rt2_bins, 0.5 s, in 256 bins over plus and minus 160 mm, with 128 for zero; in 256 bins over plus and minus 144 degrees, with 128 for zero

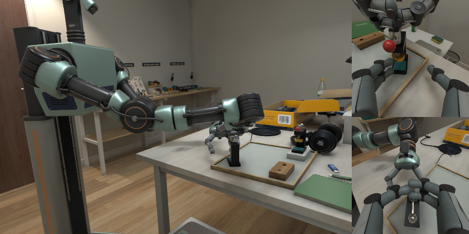R 622 8 876, -20 84 -50, 97 24 1, 0, tips 0 -6 129, 12 4 130, -12 3 128. L 599 18 799, 12 -88 -47, -99 -14 0, 71, tips 0 45 146, 12 -43 147, -12 -43 146. Base. Camera 587 -872 1108, -18 96 -19, 98 18 -6

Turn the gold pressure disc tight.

0 128 128 128 128 128 128 254 128 128 128 128 128 128 128 128 128 138 110 128 128 128 128 111 128 128 128 128 124 128 128 128 128 128 128 128
